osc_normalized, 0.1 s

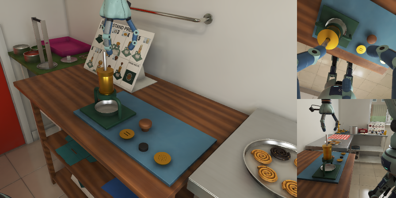R 511 25 1096, 0 1 -100, -34 -94 -1, 78, tips 0 -47 146, 41 23 146, -41 24 147. Base. Camera -71 -401 1312, 77 40 -50, 48 -88 4

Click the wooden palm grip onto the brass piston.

[-0.009, -0.116, -0.074, -0.004, 0.001, 0.011, -0.09, 0.000, 0.000, 0.000, 0.000, 0.000, 0.000, 0.000, 0.000, 0.000, 0.000, 0.000, 0.000]
